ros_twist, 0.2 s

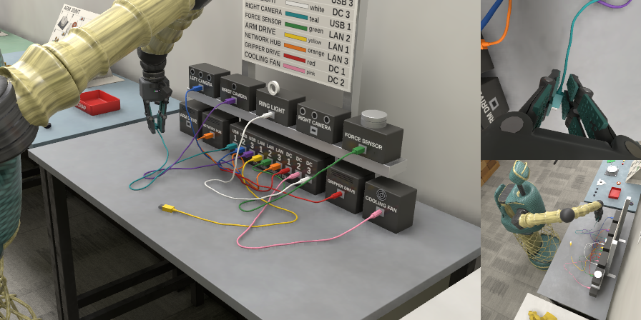R 738 171 87, 2 2 -100, -90 43 -1, 15. Camera -379 -1265 751, 66 64 -39, 70 -71 1

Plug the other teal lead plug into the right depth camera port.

twist: {linear: {x: -0.130, y: -0.186, z: 0.088}, angular: {x: 0.01, y: 0.00, z: -0.61}}
gripper: {position: 0.000}
